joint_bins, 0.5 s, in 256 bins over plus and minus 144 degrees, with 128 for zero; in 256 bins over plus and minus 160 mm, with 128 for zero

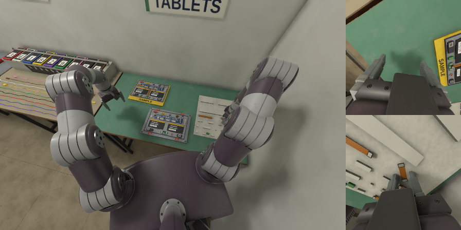R joints 44 25 32 101 0 21 -65, 313 -433 17, 0 0 -100, 36 -93 0, 32. L joints 6 40 19 71 0 50 23, 546 242 87, 1 0 -100, 50 -87 1, 94. Torso joints 678. Base. Camera 9 -15 719, 51 -11 -85, -21 -98 0

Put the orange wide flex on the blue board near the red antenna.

128 128 128 128 128 128 128 23 128 128 128 128 128 128 128 255 128 128 128 128
